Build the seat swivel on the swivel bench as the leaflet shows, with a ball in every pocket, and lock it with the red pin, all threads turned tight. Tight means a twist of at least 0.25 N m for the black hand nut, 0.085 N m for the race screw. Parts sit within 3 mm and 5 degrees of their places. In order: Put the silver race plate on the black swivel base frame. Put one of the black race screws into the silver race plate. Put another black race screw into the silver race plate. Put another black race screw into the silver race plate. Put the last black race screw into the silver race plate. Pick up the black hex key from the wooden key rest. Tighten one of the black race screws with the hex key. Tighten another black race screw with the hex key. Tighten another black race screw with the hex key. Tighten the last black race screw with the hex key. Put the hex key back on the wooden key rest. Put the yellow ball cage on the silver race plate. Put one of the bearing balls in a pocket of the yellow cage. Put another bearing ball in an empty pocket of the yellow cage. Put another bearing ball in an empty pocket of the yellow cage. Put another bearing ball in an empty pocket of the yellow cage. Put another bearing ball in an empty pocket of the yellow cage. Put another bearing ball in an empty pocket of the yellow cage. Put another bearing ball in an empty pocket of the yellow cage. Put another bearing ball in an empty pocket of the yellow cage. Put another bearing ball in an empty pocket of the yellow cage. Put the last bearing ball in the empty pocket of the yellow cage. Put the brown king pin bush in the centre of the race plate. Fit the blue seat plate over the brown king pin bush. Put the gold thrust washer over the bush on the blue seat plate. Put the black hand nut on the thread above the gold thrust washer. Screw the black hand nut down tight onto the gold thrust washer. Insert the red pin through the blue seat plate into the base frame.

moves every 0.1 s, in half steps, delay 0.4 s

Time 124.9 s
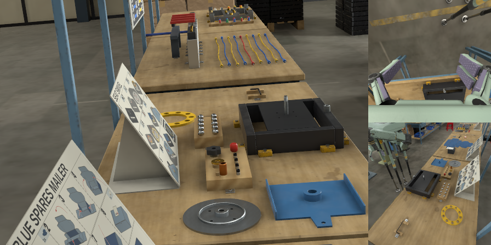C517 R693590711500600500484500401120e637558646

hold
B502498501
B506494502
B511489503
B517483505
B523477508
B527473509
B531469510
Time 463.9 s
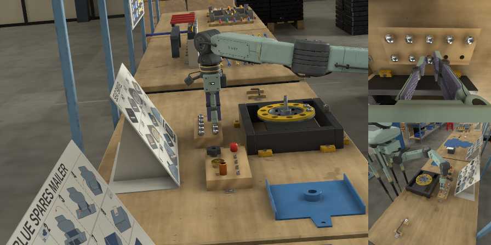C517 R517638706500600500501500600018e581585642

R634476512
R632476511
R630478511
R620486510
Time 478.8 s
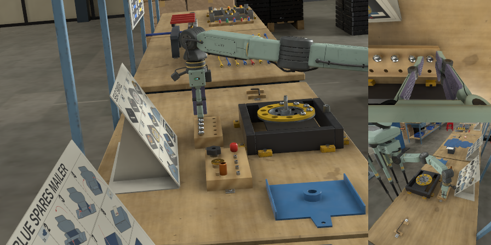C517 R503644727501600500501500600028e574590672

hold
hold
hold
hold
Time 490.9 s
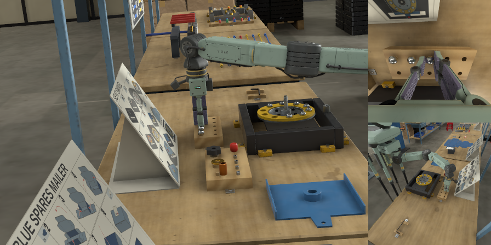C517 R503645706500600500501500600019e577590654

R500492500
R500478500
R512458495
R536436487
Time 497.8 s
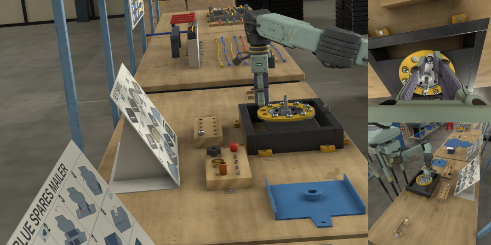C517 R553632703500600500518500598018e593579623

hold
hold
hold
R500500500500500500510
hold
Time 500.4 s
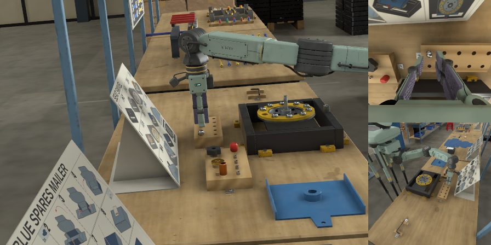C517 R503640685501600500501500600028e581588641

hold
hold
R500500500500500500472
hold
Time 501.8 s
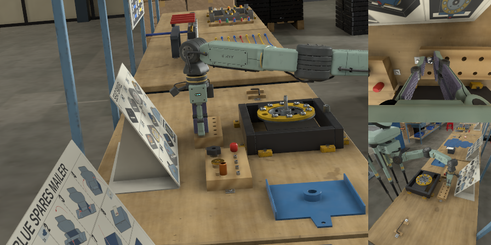C517 R503645685500600500501500600018e581590640

R584444511e535470443
R610454515e542476433
R623466516
R624470517
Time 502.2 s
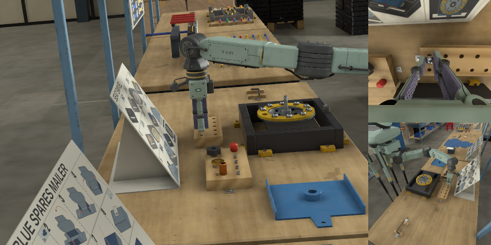C517 R507637686500600500501500600018e583586637

R624474517
R613482515
R590500513
R559524509
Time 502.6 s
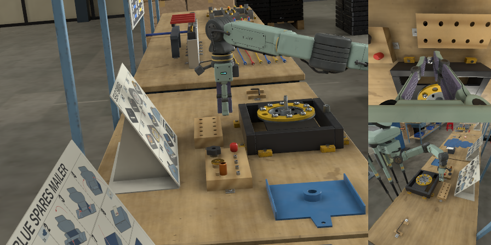C517 R532628689499600500501500600018e593580623

R529540504
R511542502
R503530503
R500514500
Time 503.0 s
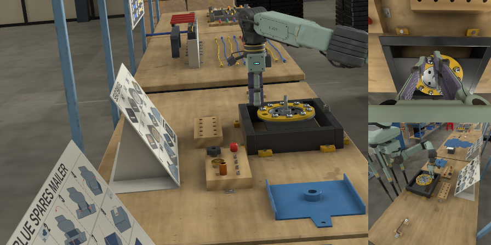C517 R552628692499600500501500600018e600577616

hold
hold
hold
R500500500500500500510
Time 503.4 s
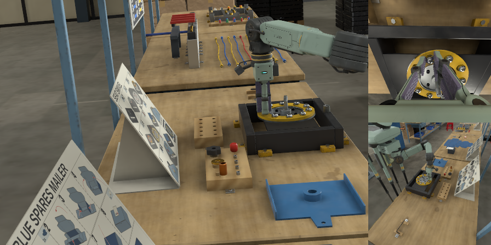C517 R553635692500600500501500600018e599580615

hold
hold
hold
R500492500
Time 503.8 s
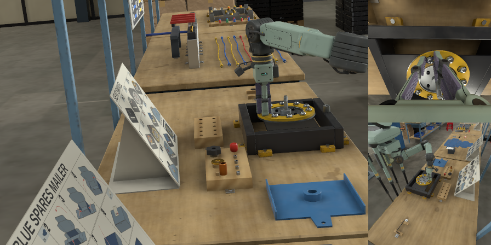C517 R553635692500600500501500600019e599580615

R500476500
R495456488
R482440460
R469448429500500500506
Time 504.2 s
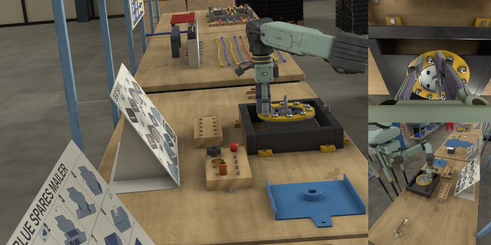C517 R553634692500600500501500600028e600580615

R458478400
R450504385
R445512378
R447512380
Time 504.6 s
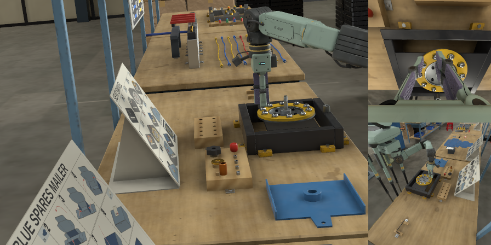C517 R549623683500600500501500600029e603576612

R448512378e517524478
R449510380
R448512378
R446512377
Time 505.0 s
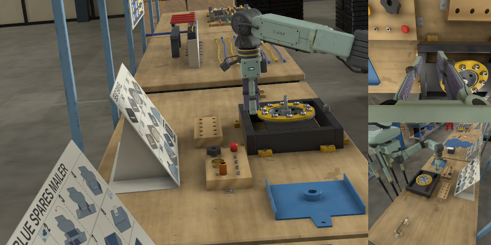C517 R538625658500600501501499600034e610580605

R446512377
R448512384
R450510391
R458514409
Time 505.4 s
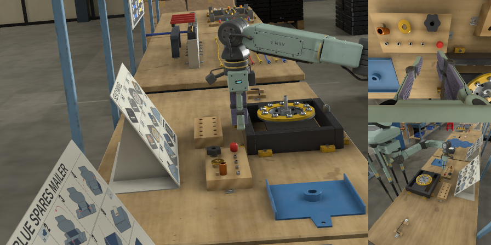C517 R527627631501600501501499600034e610584603

R474522445
R487522475
hold
hold
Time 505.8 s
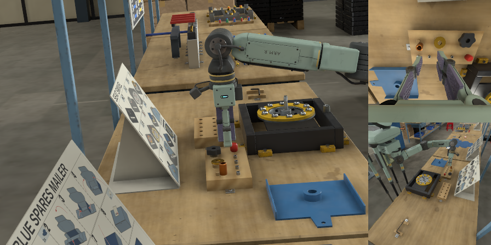C517 R517629608501600501501499600034e605586607

hold
hold
hold
hold
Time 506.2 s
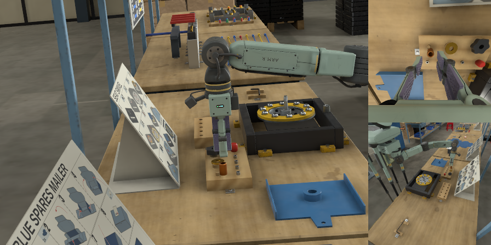C517 R515632605500600500501500600034e604587608

hold
R499500501
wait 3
R497518503
R495534506
R496542504
R499538501
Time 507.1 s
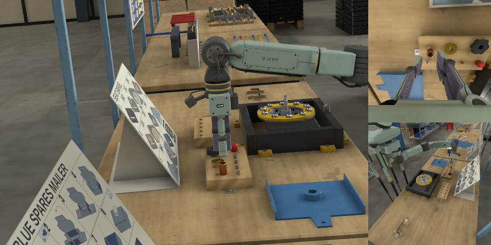C517 R515632605500600500501500600034e604587608

R501522499
R500508500
hold
hold
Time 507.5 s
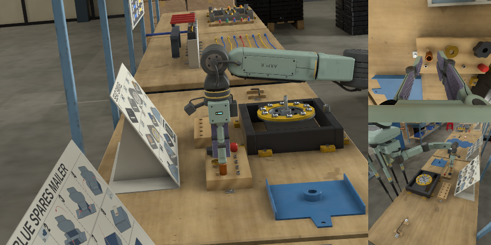C517 R514639606500600500501500600034e604591607

R500500500500500500466
hold
hold
hold
hold
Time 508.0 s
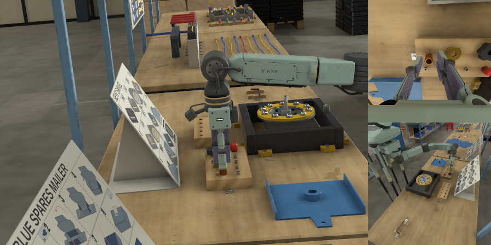C517 R514641606500600500501500600034e604592607

hold
hold
hold
R500498500
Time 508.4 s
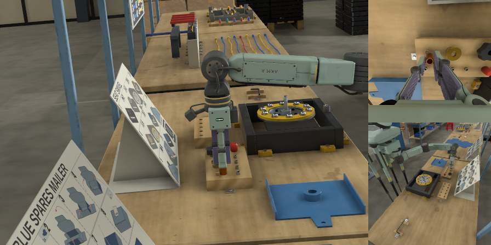C517 R514641606500600500501500600018e604592607

R500484500
R505466507
R522454536
R541454566
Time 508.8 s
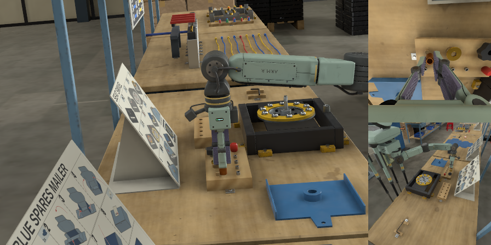C517 R514641606500600500501500600018e604592607

R556458590
R565466604
R567470608
R567470611e518486492
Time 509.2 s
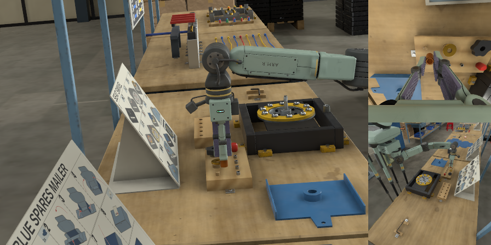C517 R517634611500600500501500600018e608587605

R569470612
R567470611
R567470611
R569470612
